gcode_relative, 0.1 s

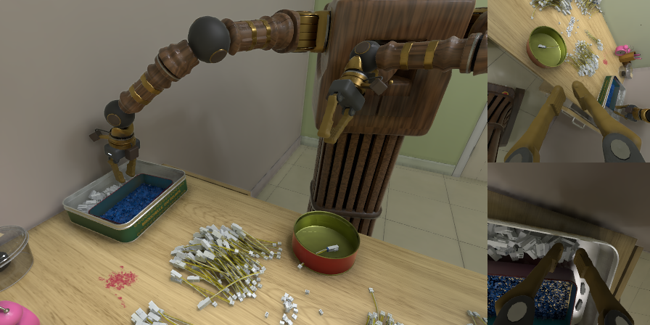R 315 -734 794, -8 -25 -97, -95 30 0, 20. L 327 -158 968, 57 -37 -73, 44 -62 65, 14. Camera 887 -258 1204, -85 -15 -50, -17 99 -1

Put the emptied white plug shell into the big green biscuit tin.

T1 G91 G1 X-1.5 Y2.2 Z17.1
